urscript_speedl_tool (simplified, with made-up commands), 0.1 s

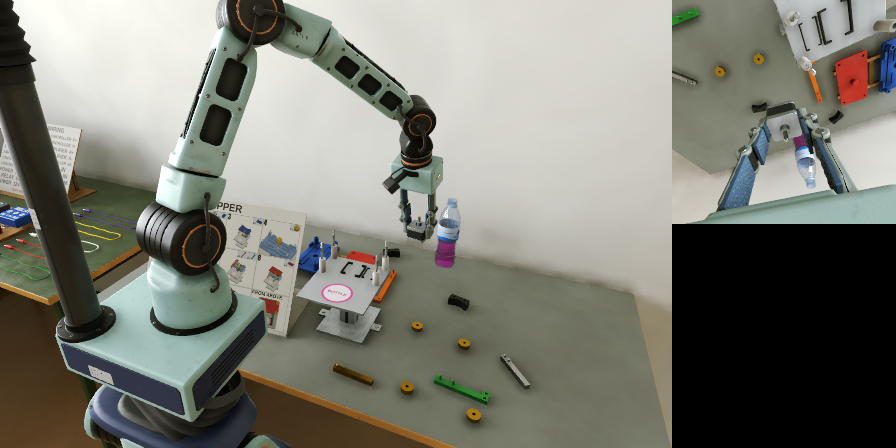R 193 486 928, 14 96 23, -84 0 54, 41. Base. Camera 743, 0 46 89, 100 0 0

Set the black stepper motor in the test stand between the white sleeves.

speedl(in_tool([0.124, 0.201, -0.099, -0.03, 0.01, -0.28]), a=5)
rq_move(198)
set_base([0.000, 0.000, 0.00])
